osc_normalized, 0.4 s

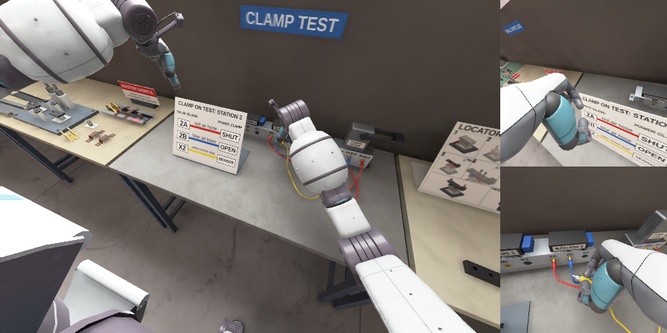R 753 135 112, -1 39 -92, 84 -50 -22, 0, tips 24 46 132, 27 72 135, 9 56 78. L 629 526 364, 3 -17 -99, -69 -72 10, 11, tips 24 -36 133, 26 -81 135, 8 -54 93. Base. Head 22 49. Camera 113 29 677, 61 25 -75, 37 -93 0

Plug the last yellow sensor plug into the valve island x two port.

[0.146, -0.104, -0.084, 0.084, 0.123, -0.585, 1.00, 0.000, 0.000, 0.000, 0.000, 0.000, 0.000, 0.000, 0.000, 0.000, 0.000, 0.000, 0.000, 0.000, 0.000, 0.000, 0.81, 0.000, 0.000, 0.000, 0.000, 0.000, 0.000, 0.000, 0.000, 0.000, 0.000, 0.000, 0.000, 0.000, 0.000]
